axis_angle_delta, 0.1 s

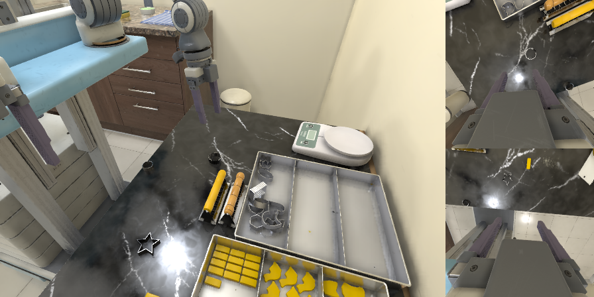R 524 -310 244, 0 0 -100, 0 -100 0, 80. L 641 95 126, 19 -5 -98, -32 -95 -1, 56. Camera 836 -427 473, -22 73 -65, 96 29 1

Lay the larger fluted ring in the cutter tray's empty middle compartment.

right position: 0.0 0.0 0.0
left position: 2.1 -3.6 -5.0; rotation: -0.28 -0.86 -0.42 4.2
